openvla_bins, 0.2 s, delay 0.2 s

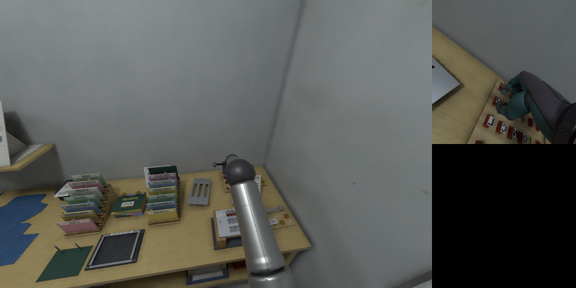R 63 212 1030, 0 84 54, -16 -53 83, 14, tips 15 27 124, 15 67 125, 7 44 74, -10 40 66, -22 39 59. Base. Camera 786, 0 -84 -54

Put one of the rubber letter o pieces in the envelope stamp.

128 130 129 128 128 128 36 128 128 128 128 128 128 128 128 128 128 128 128 128 128 128 128 128 128
